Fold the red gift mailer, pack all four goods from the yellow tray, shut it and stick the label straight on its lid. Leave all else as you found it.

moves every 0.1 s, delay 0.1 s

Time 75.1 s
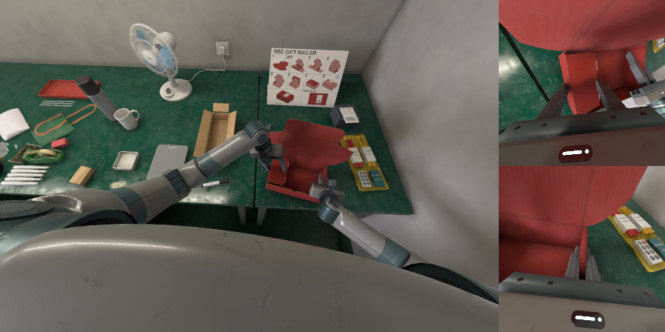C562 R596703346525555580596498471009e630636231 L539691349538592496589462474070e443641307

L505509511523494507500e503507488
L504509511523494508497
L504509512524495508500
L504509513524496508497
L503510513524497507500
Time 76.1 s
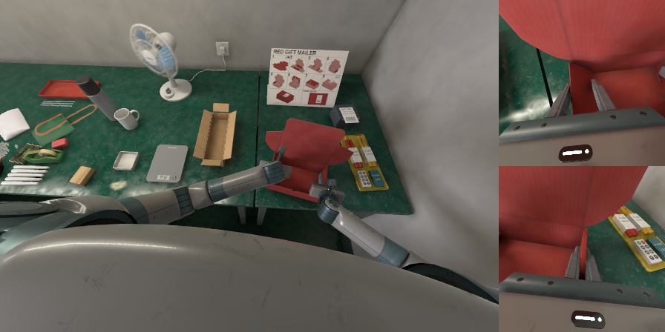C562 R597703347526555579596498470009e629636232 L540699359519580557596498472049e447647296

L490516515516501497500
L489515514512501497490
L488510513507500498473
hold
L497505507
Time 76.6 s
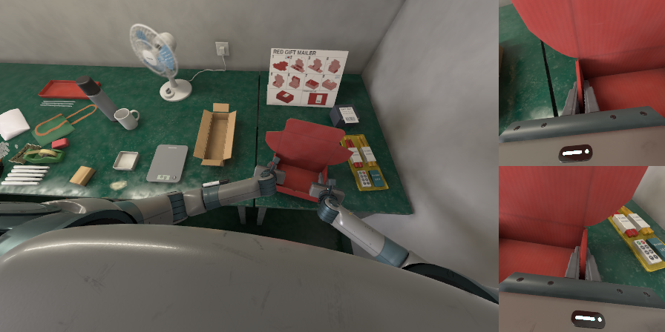C562 R597703347526555579596498470009e629636232 L536703363522568570595500470009e441649292

hold
hold
L498505506502499500500
L499508508506498499500
L500512510511498497500
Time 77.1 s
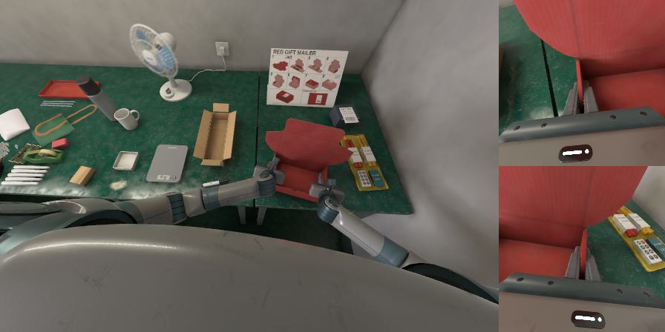C562 R596703347526555579595498470009e629636232 L536703363522567571596500470009e441649292

L501515511515498496500
L502518510517499496500
L501517508512499497500
hold
hold
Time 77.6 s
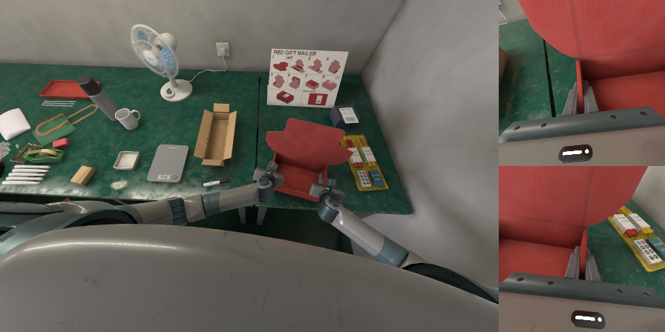C562 R597703348526555579595498470009e629636233 L537704365524558578595500470009e442650289

hold
hold
hold
L500518506
hold
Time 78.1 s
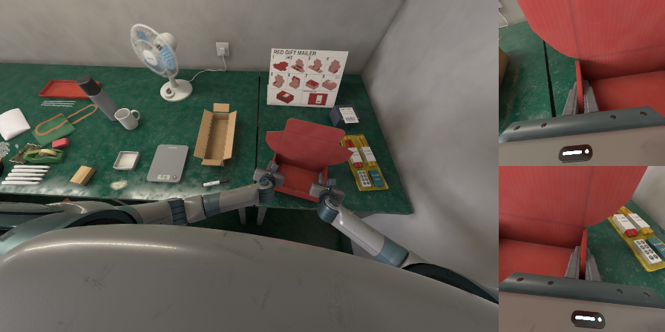C562 R597703348526555579595498470009e629636233 L537703365524557579595501470009e442650288

R502520499506503500510
R502520499506503500504 L500518506508498496500
hold
L500519506509498496500
L500519506
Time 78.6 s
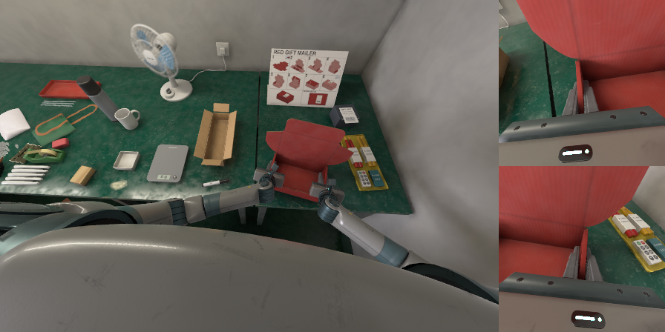C562 R597703348526555580596498471013e630636233 L537703365524556579595501470009e442651288

L500520506509498496500
hold
L500521506
hold
L500522505
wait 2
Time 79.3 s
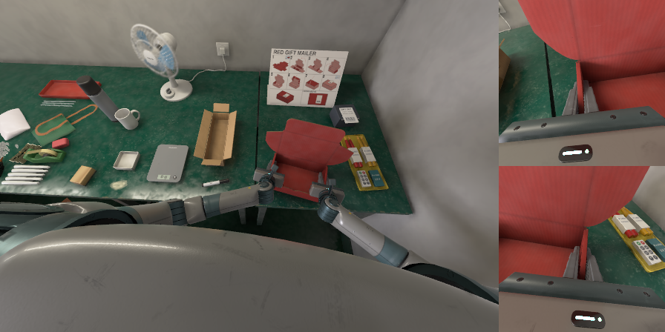C562 R597703348526555580596498471013e630636233 L537703366525554581595501470009e442651287

R501520501506502501516 L500522505506498497521
R501520502506501501500 L500522504505498497500
R500520504506500501500
R500520505506500501500 L498523504504496498500
L497523504504496498500
hold
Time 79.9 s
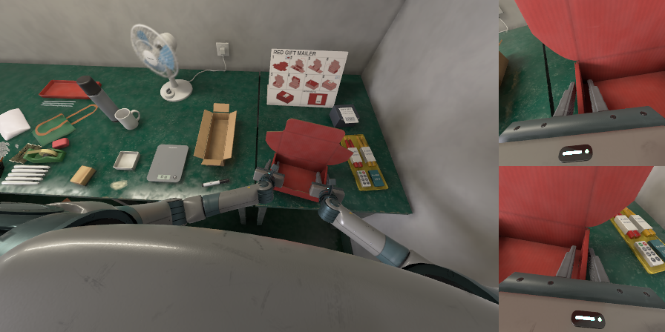C562 R596703348523555580596498473029e631635234 L538702366526554580595501468030e441651288

hold
L498521505
R504520504
hold
R504519504e487510495 L498519505
R505512504505504501500 L498513506504496497500
R505504503504505502500 L499505507503496497500e502501499
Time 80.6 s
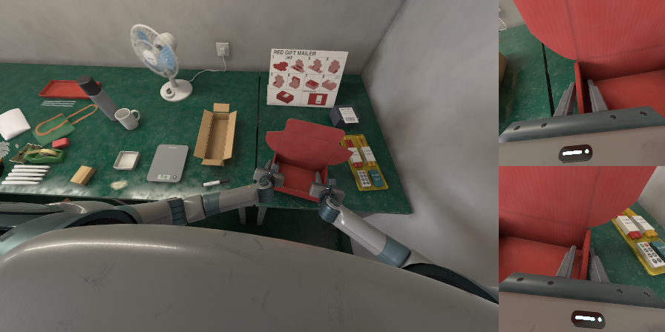C562 R596703349522555580597498475029e631635235 L538703366526555579595501468030e441650289

R506496503504505502500 L500496508503497498500
R506485503503504500500 L501486508503498499500
R503474495498503500500 L498475500498498502500
R497467482489502503500 L494468484489498504500
R492463470482501505500e526475509 L489463471482499506500e495493512
